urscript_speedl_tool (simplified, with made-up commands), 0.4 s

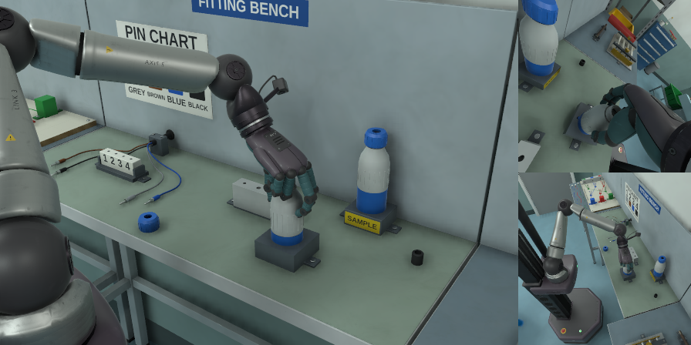R 38 495 852, 0 100 2, 76 2 -65, 51, tips 16 10 124, 24 76 125, 6 76 125, -10 43 55, -22 42 51. Base. Camera 604, -1 45 89, 100 3 0

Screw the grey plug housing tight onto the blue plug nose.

speedl(in_tool([-0.003, 0.001, 0.003, 0.00, 0.00, 1.60]), a=5)
rq_move(158)
set_thumb([0.000, 0.000, 0.000])
set_index([0.000, 0.000, 0.000])
set_middle([0.000, 0.000, 0.000])
set_ring([0.000, 0.000, 0.000])
set_little([0.000, 0.000, 0.000])
set_base([0.000, 0.000, 0.000])
